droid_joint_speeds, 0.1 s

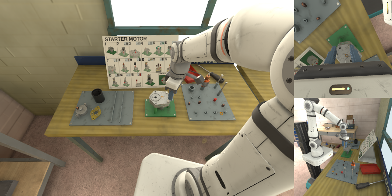R joints -22 2 125 0 53 130, 404 139 133, 0 0 -100, -95 31 0, 37. Torso joints 407. Camera -3 167 605, 60 14 -79, 23 -97 0

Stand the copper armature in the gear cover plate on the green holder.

[0.49, 0.17, -0.39, 0.01, 0.21, -0.94, 0.64, 0.000]
